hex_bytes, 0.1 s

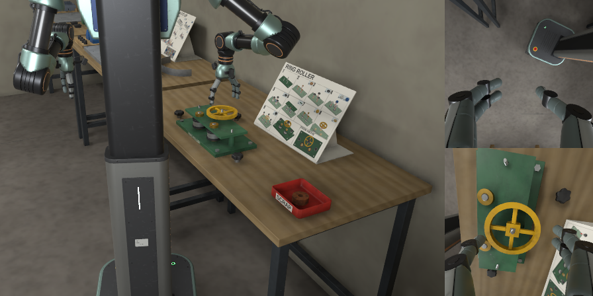R 27 671 1800, -1 100 -1, 76 1 65, 112, tips 0 -65 146, 12 63 147, -12 64 147. L -589 646 1756, 0 100 0, 45 0 -89, 55, tips 0 37 145, 12 -35 147, -12 -36 147. Base. Camera 1687, 1 45 89, 100 -3 0

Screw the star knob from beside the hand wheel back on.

8348C58157F27FC5CD3EA8008178008007C78008007C78008047FD8018008008008DB800800800800800800800800800800800800
